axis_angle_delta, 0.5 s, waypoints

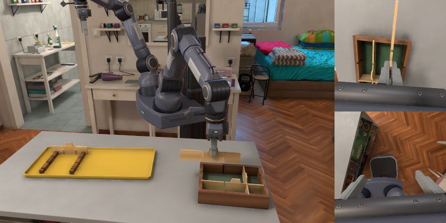R 420 -148 464, 0 0 -100, 0 -100 0, 110. L 112 729 133, -1 0 -100, -48 -88 0, 3. Base. Camera 551 1450 634, -32 -86 -38, -93 36 -2

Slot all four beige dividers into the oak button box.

right position: -0.1 0.0 0.0; rotation: 0.26 -0.96 -0.09 0.1
left position: -6.9 3.7 -2.0; rotation: 0.03 0.10 -0.99 0.9; gripper: 0.0
base: 0.0 0.0 0.0
